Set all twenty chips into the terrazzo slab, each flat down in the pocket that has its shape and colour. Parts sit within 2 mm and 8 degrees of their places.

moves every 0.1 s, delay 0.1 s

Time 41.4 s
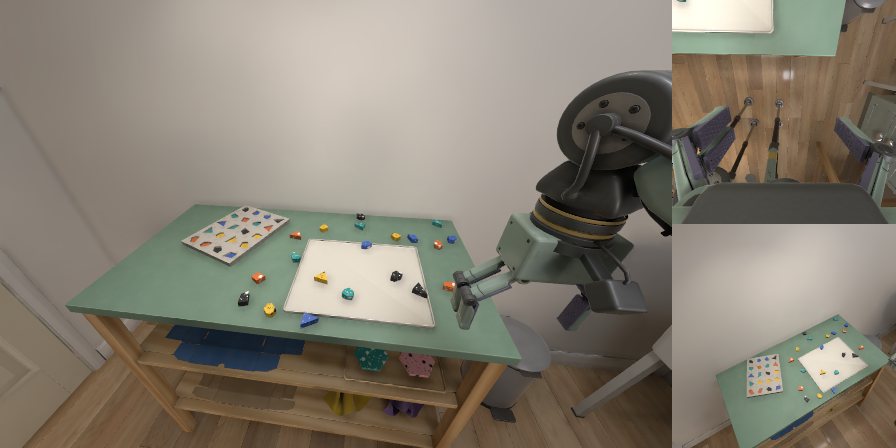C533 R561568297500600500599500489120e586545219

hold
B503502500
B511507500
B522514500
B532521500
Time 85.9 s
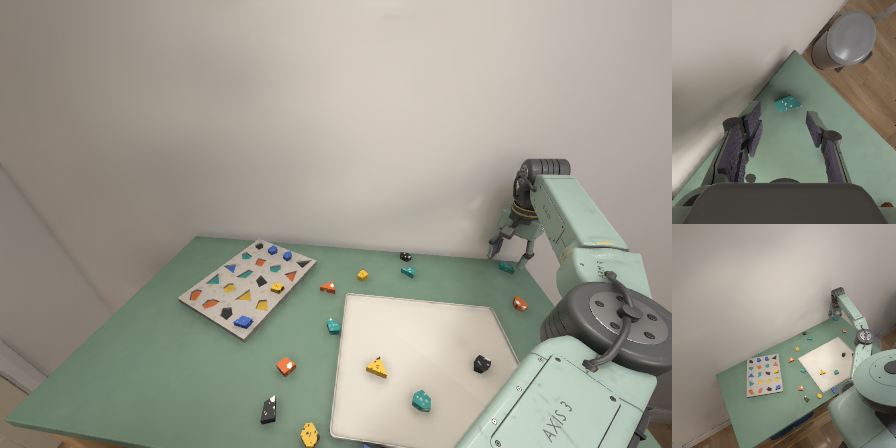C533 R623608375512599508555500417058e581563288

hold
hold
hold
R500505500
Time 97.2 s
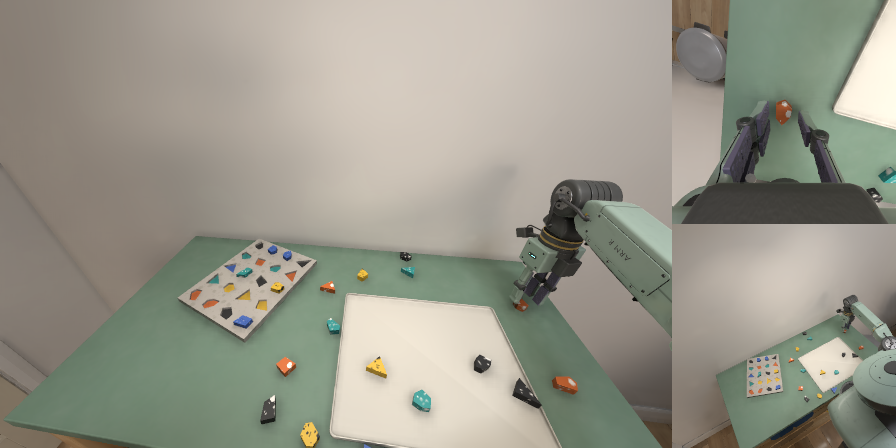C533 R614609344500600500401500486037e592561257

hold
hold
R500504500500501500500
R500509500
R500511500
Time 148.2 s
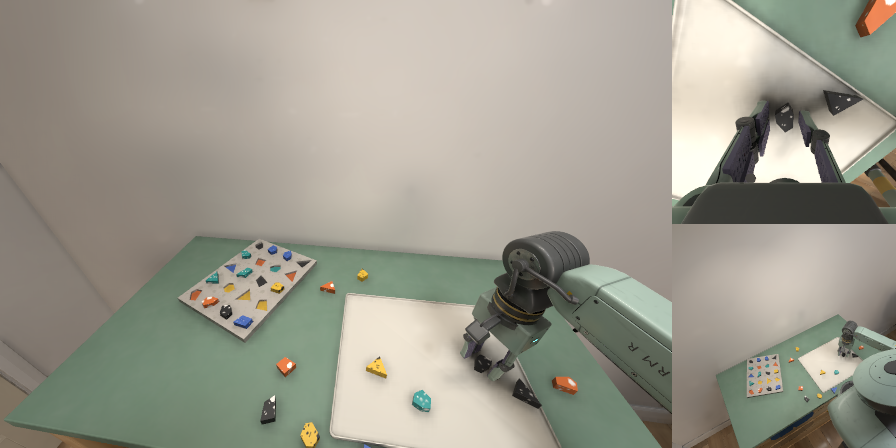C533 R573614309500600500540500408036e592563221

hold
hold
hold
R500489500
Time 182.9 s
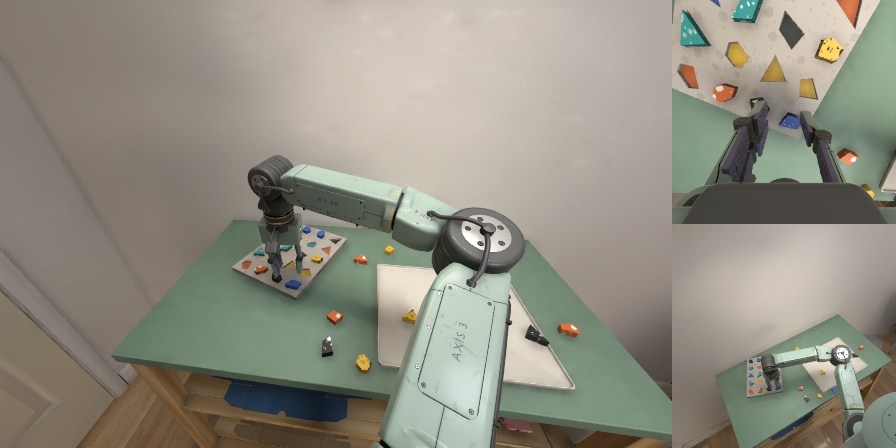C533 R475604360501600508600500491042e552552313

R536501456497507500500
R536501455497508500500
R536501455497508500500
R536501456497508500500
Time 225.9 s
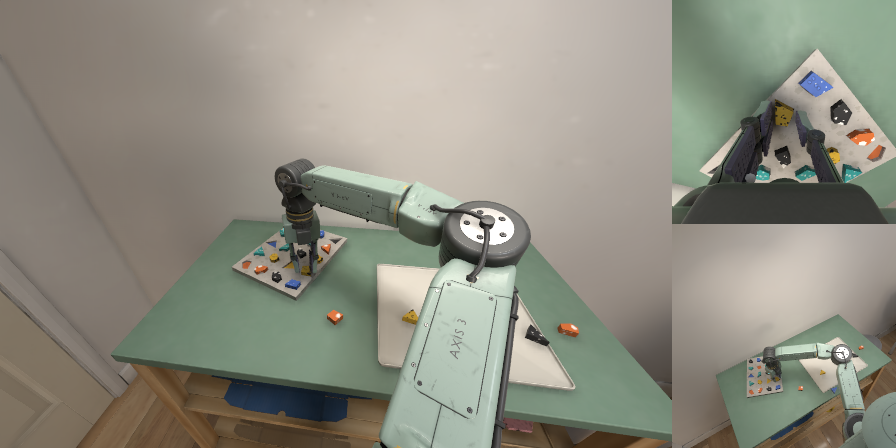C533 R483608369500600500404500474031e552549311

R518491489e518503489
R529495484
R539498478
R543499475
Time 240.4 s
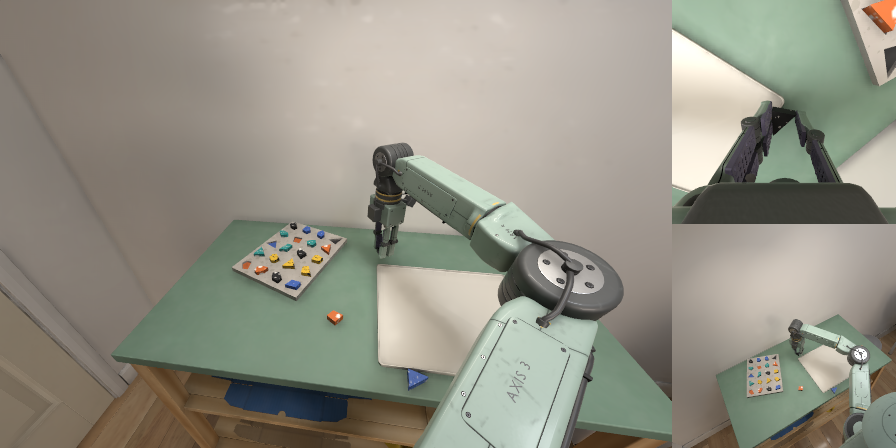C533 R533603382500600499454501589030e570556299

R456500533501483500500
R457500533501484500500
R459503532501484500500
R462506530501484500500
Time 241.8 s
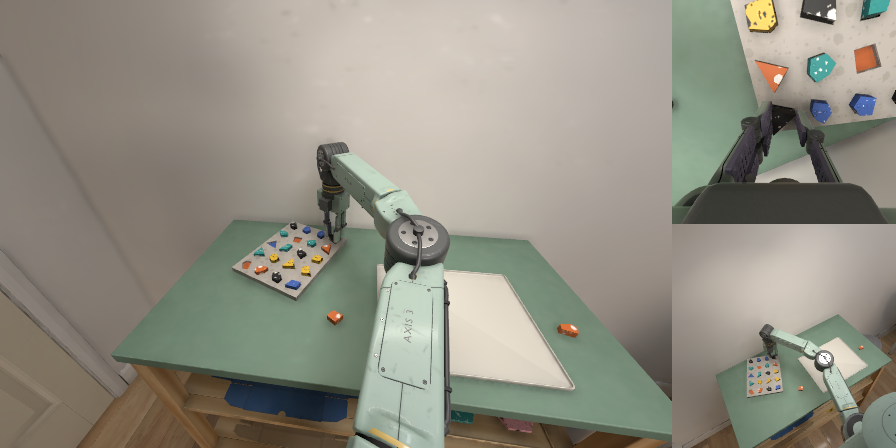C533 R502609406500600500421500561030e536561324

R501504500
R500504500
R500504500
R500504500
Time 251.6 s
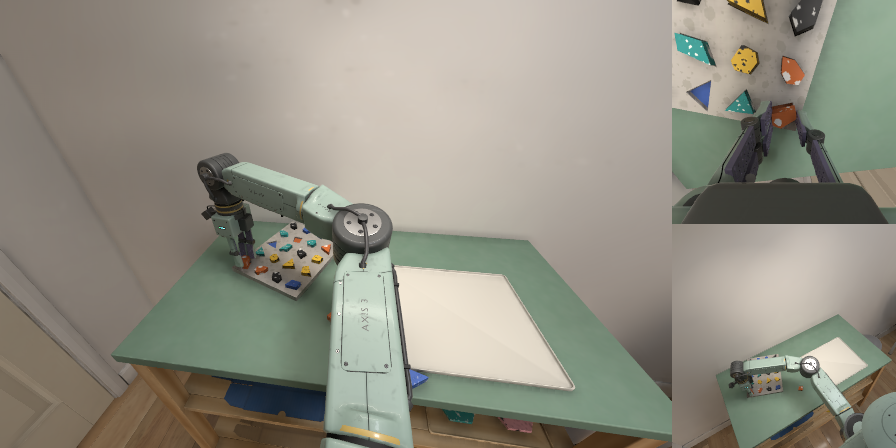C533 R439609377501600499472500404030e514558328

hold
hold
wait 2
R500502500
R500504501
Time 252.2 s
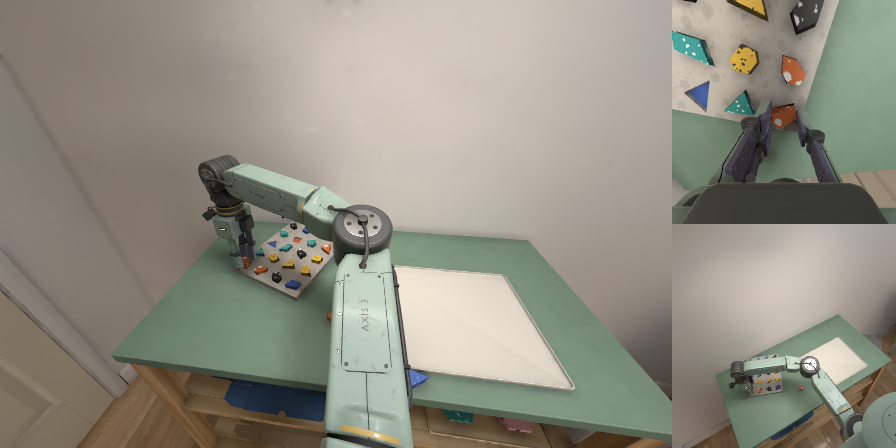C533 R439609377500600500472500404030e514559328

R500505501
R500504500
R500504499
R500503500
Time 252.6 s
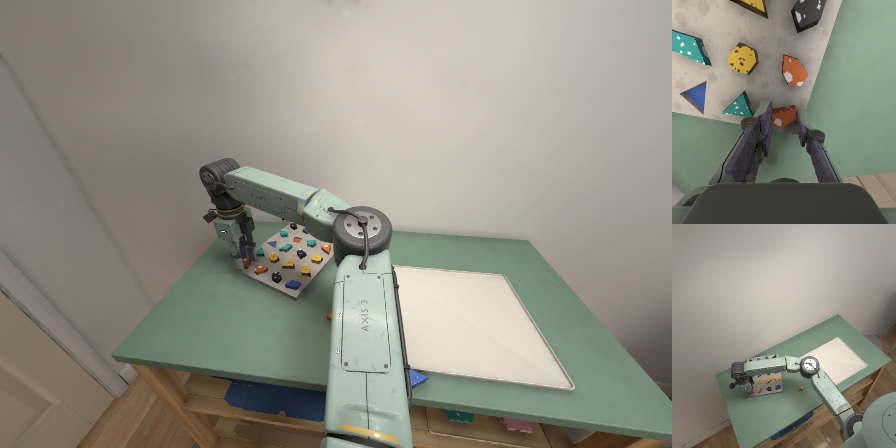C533 R439611377500600500472500404030e514560328

R500502500500500500500
hold
hold
R500501500500500500515
R500501500500500500507
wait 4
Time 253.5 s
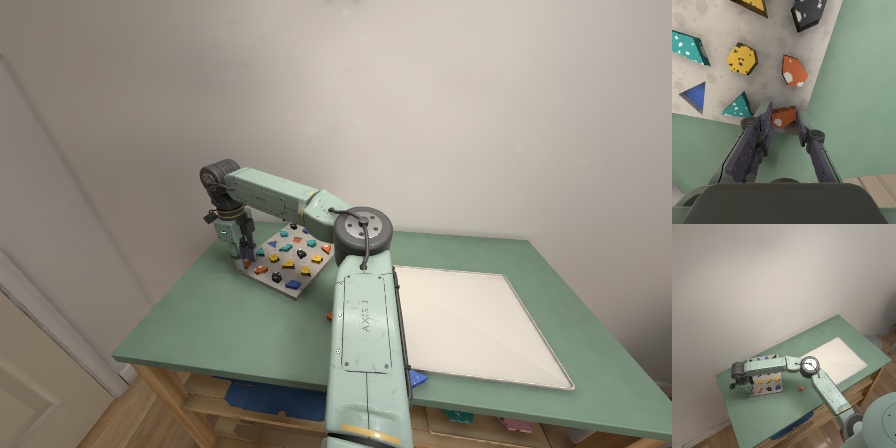C533 R439612377500600500472500404031e515560328

hold
hold
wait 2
R500494500
R500488499
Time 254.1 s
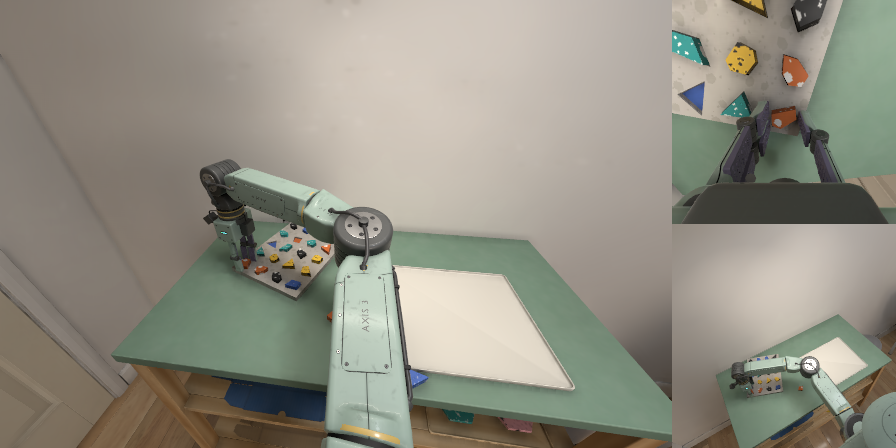C533 R439612377500600500472500404037e515560328

R503486497
R508487495500501500506
R519491488500503500500
R530495480500503500500e537498493
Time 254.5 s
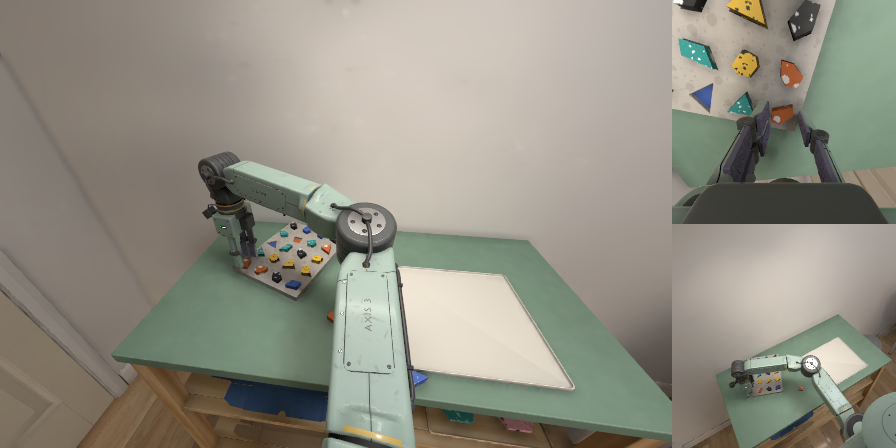C533 R441607376500600500471500404038e516557327

R539497474500504500500
R545499470499505500500
R546500469499505500500
R547500469499505500500
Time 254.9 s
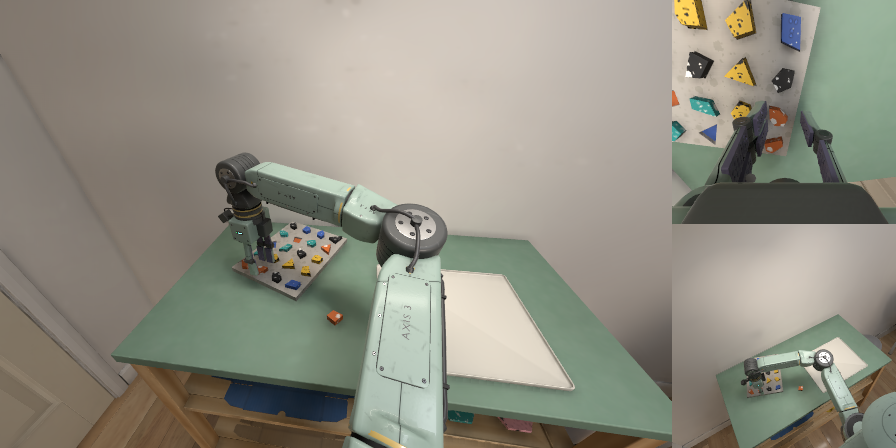C533 R457605365500600501465501406043e535556322

R547500468499505500500
R548500468499504500500
R548500468499504499500
R546500469498505499500
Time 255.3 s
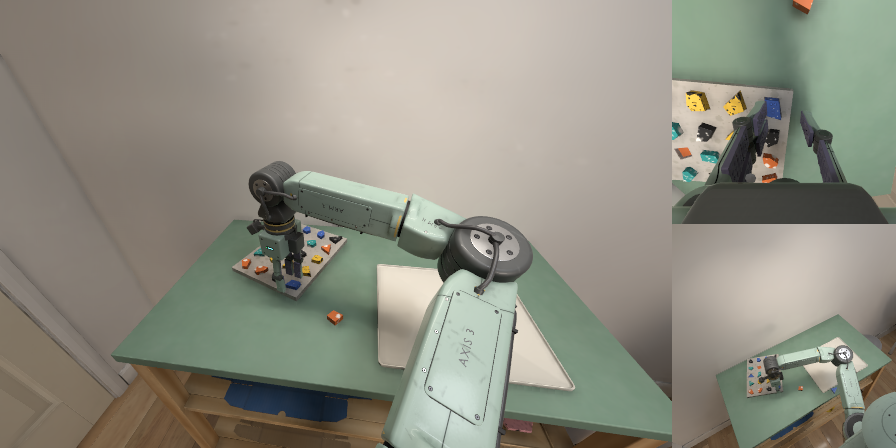C533 R477605352500600501459501409043e557555310

R545502470498505500500
R543505471499505500500
R534508477
R523510484499502499500e519511479
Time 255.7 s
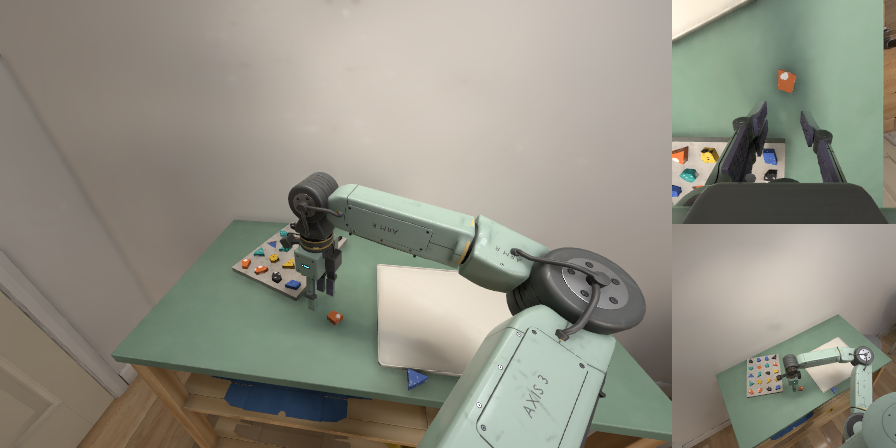C533 R496606339500600501452501412043e575557294

R513510491499502499500
R505507497
hold
hold
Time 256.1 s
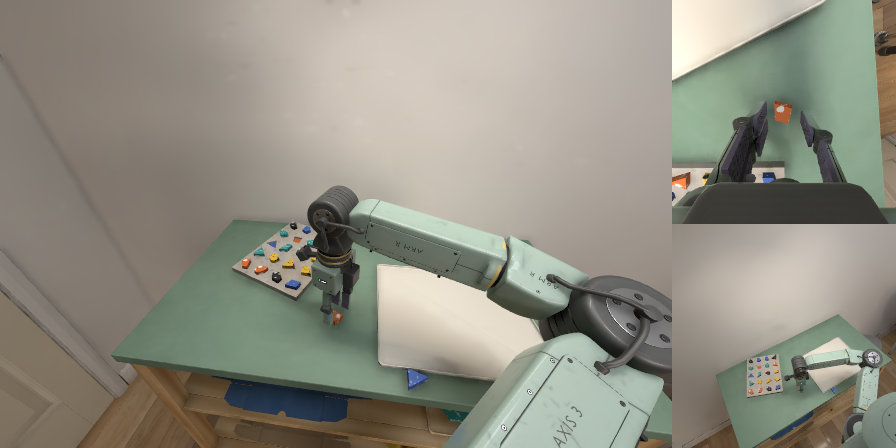C533 R503610334500600500450500413043e580560288

hold
R501505500
R501509500
R500510500
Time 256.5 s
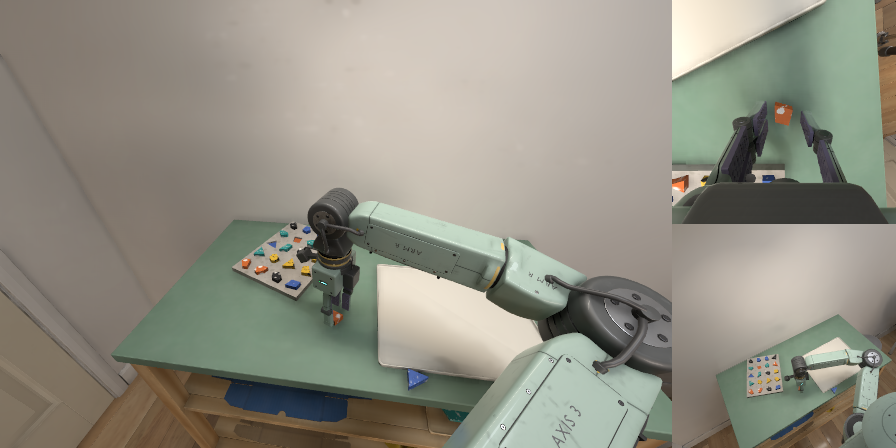C533 R503611334501600500450500413043e580560288

R500509500500500500474
R500506500
R500503500
hold
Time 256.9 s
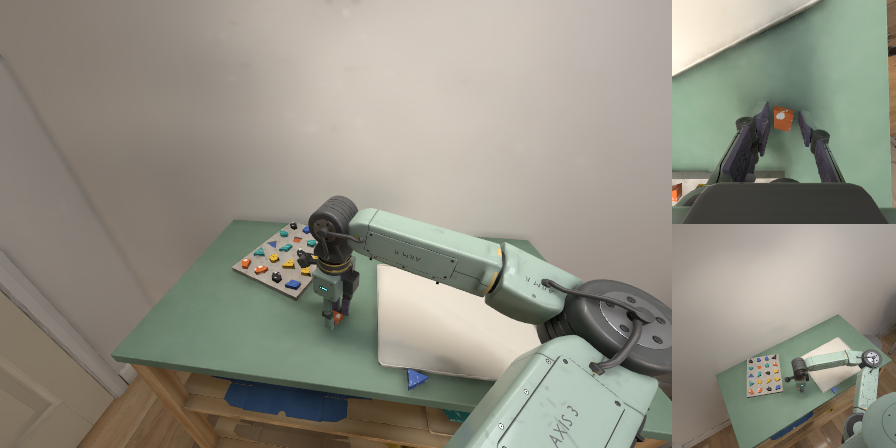C533 R503614334501600500450500413034e580562288

R500500500
hold
hold
hold
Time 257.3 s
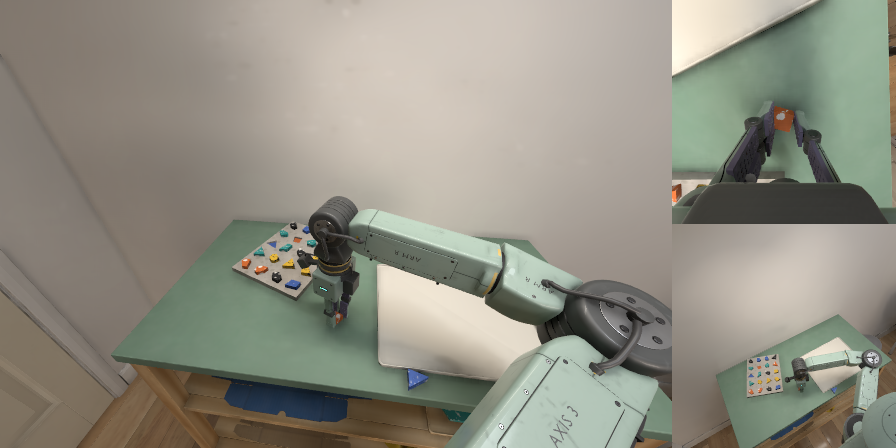C533 R503615334501600500450500413024e580562288

R500500500500500500504
hold
hold
R500490500
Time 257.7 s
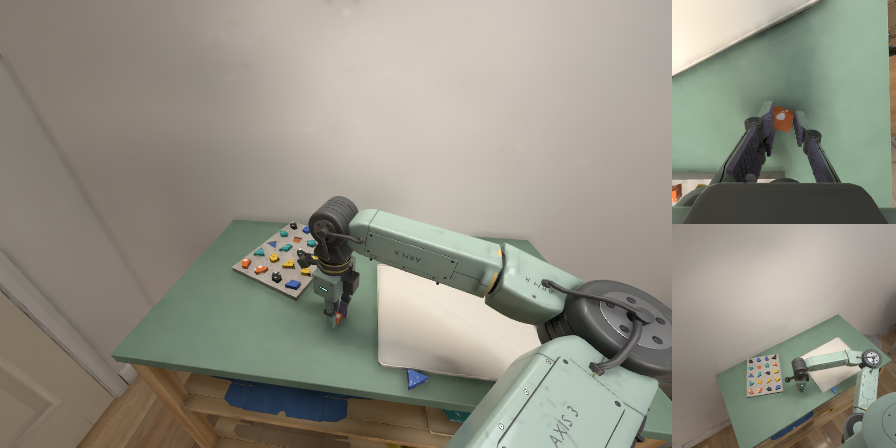C533 R503615334501600500450500413024e580562288

R500480501
R499478502500498500500
R498480504500496500500
R496485510500491500500
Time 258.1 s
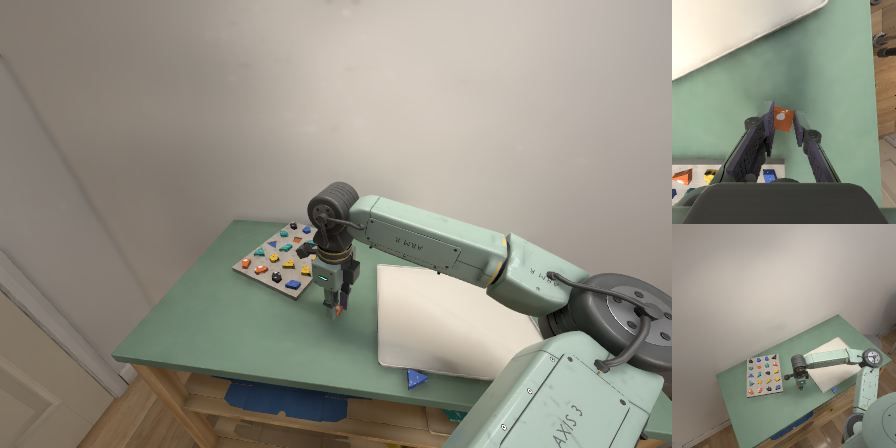C533 R503607335500600500452500412024e580559288

R493491516500486500500
R491497522500483500500
R490499525500481500500
R489500525500480500500e485501519
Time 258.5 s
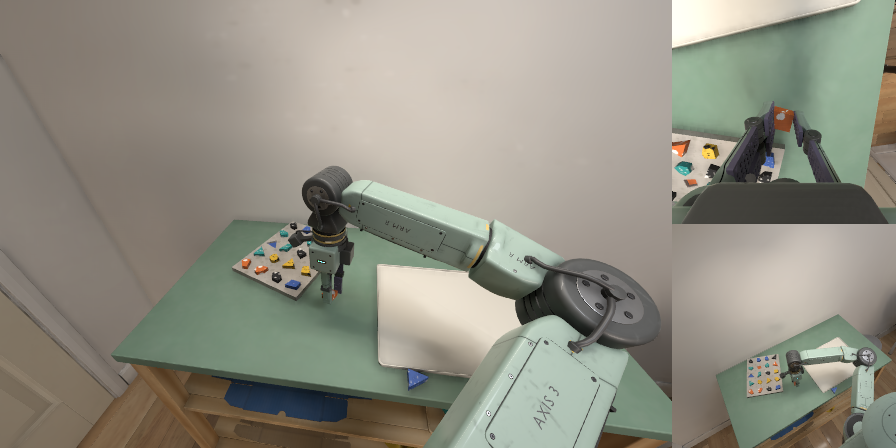C533 R500603342500600500472500404024e576559294

R489500525500480500500e484489514
R489500525501481500500e484492514
R489499526501480500500e484500516
R489500526501480500500
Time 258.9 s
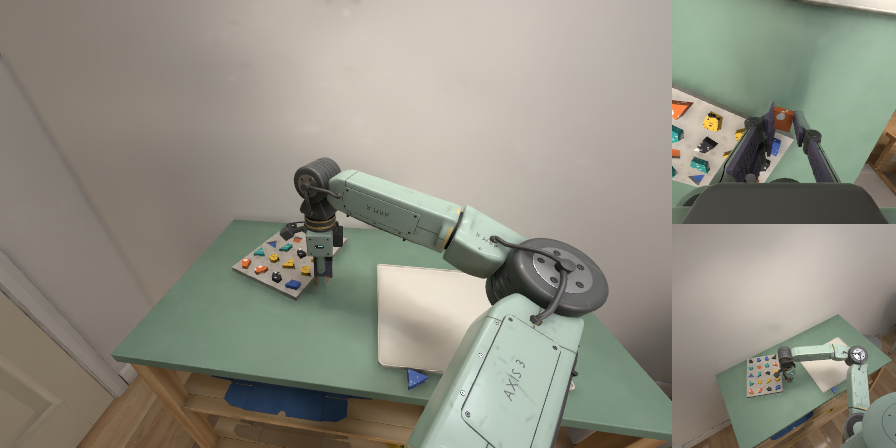C533 R495603354500600499501499400024e568557301

R490500525501481500500
R490500524501481500500
R490500525500480500500
R489501526500480500500
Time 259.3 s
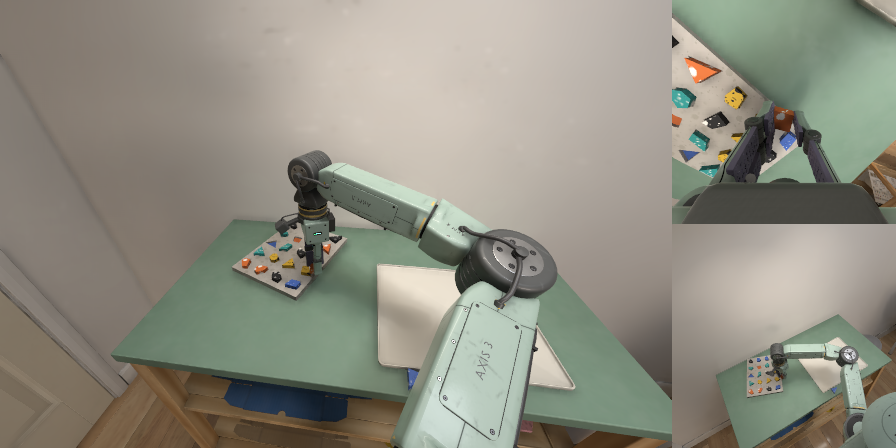C533 R491603364500600499531499405024e561558309

R489501526501480500500
R489500525501481500500
R490499525501481500500
R490500525501481500500
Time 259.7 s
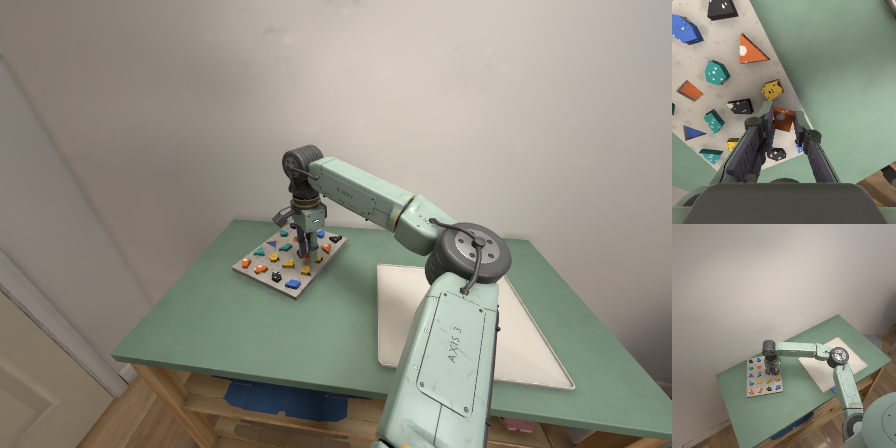C533 R486603376500600499558499418024e552560316

R490500525501481500500
R489500525501480500500
R489500525501480500500
R489500525501481500500
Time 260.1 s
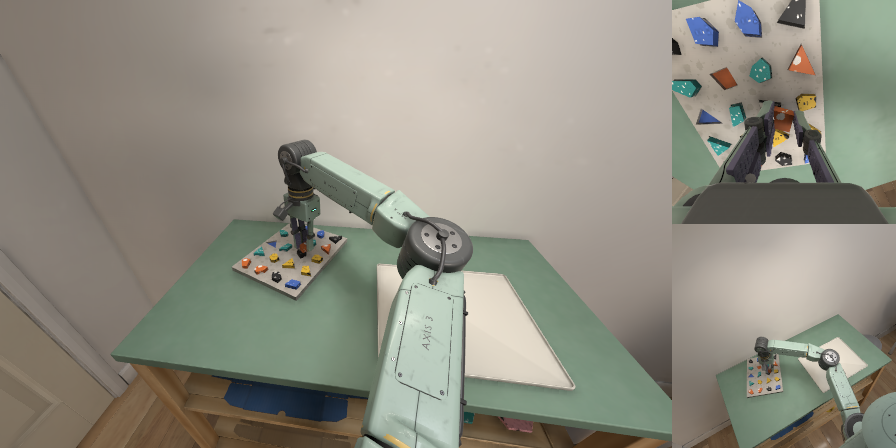C533 R481603387500600499579499439024e542561321

R489500525500481500500
R490500525500481500500
R490500525501480500500
R489502525501480500500
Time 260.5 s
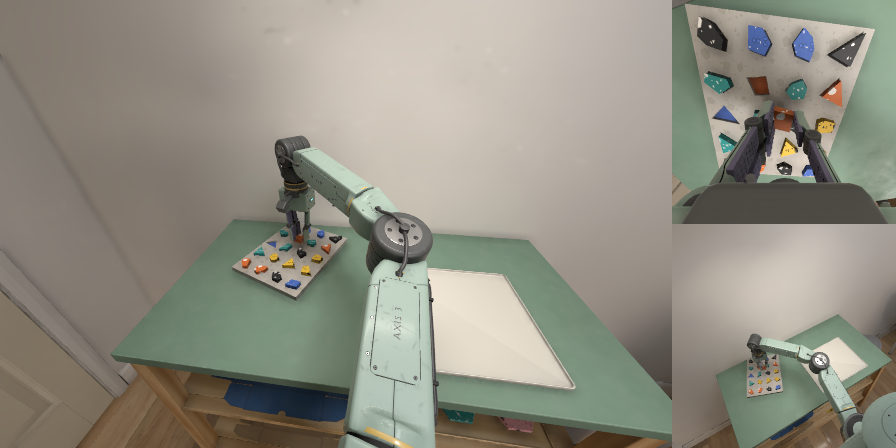C533 R477603398500600499593499464024e529562326

R490506523501482500500
R492510519501484500500
R495513514501488500500
R497511508501494500500
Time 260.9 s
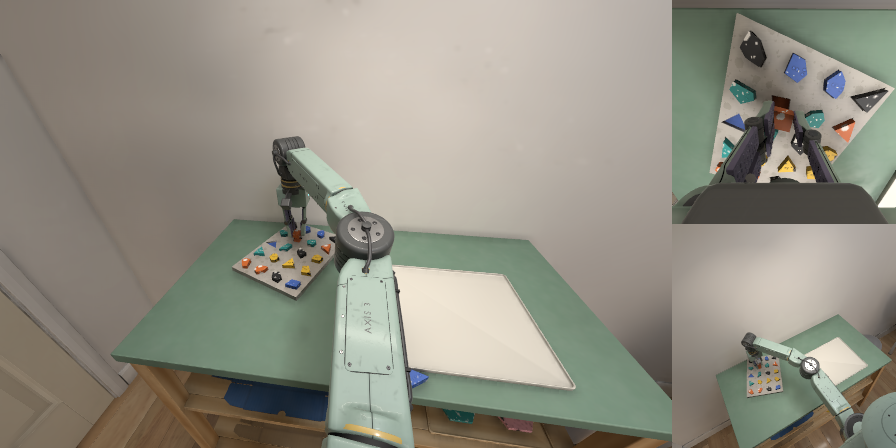C533 R473606407500600499599500490024e515563329

R499507503501498500500
R499503500
hold
R500500500
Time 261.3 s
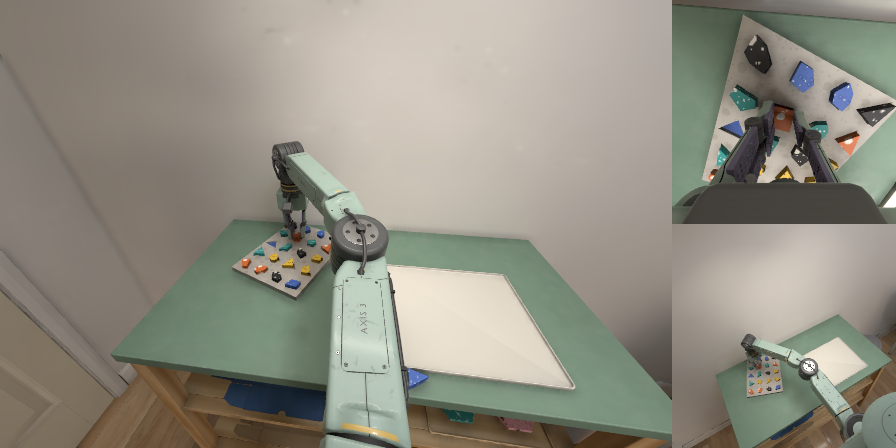C533 R472609408500600500600500493024e513565329

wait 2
R500501500
R500503500
R500504500
R500504500
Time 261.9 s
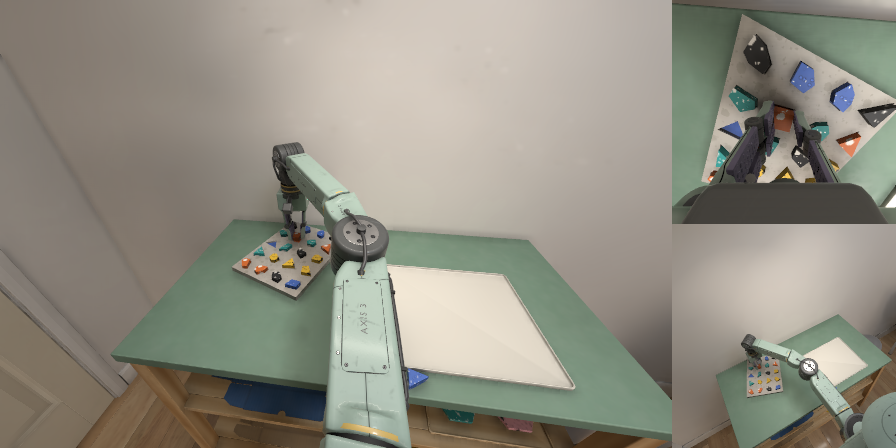C533 R472610408500600500600500493024e513565329

R500504500
R500504500
R500503500
hold
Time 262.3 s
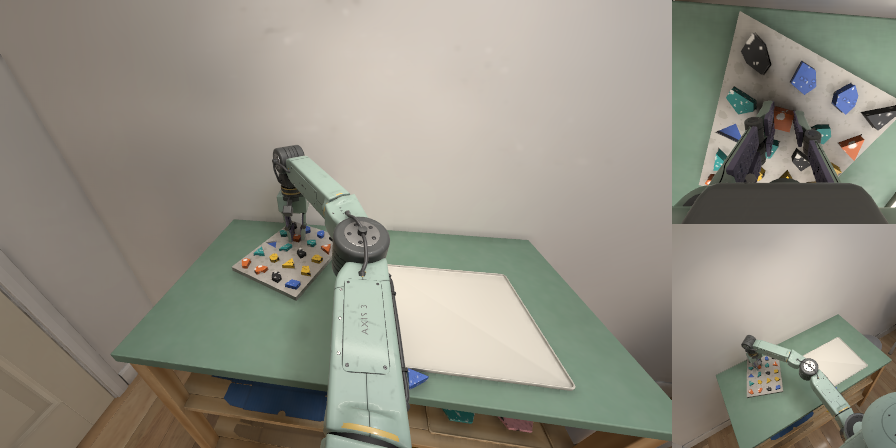C533 R472612408500600500600500493024e514566329

hold
R500500500500500500514
R500500500500500500507
hold
hold
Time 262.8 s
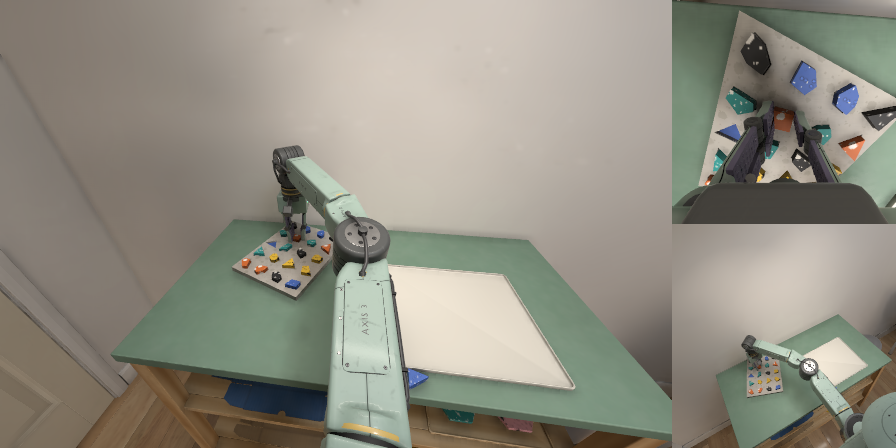C533 R472612408500600500600500493028e514566329

hold
hold
R500494500
R501488499
R502485496
